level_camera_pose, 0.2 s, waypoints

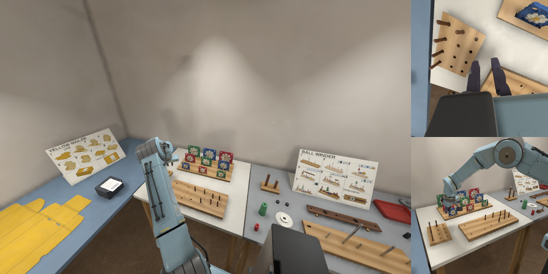R -276 687 788, -7 95 29, 97 0 24, 20. Base. Camera 817, 0 50 87, 100 0 0
R431672447493595529597500524020 B500500500

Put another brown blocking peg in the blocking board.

R421674455494596526598500522020
